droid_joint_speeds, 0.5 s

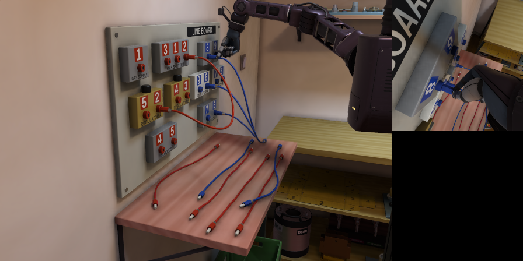R joints 133 61 -133 59 111 -79 110, 533 -468 397, 53 54 -65, -16 -69 -70, 0, tips 8 36 104, 14 45 106, 5 37 53, -9 36 47, -18 35 43. Torso joints 821. Base. Camera 298 962 547, 21 -93 -30, -98 -22 0

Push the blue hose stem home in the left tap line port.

[0.27, 0.15, -0.15, 0.28, -0.08, -0.03, 0.11, 0.99, 0.000, 0.000, 0.000, 0.000, 0.000, 0.000, 0.000, 0.000, 0.000, 0.000, 0.000, 0.000, 0.000, 0.000, 0.000, -0.001, 0.001, 0.000, 0.003]
